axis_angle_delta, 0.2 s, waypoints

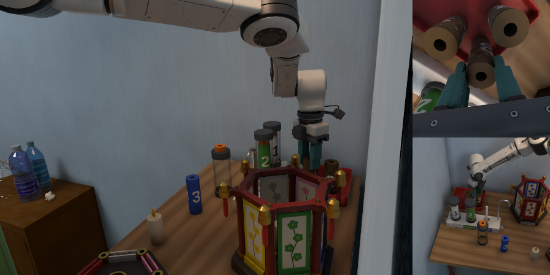R 725 470 111, 0 0 -100, 64 -77 0, 36. Base. Camera 701 -395 490, -29 90 -32, 96 28 -9

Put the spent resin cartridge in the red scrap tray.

position: 0.0 0.0 -0.8; rotation: 0.17 -0.07 0.98 0.3; gripper: 2.6
base: 0.0 0.0 0.0
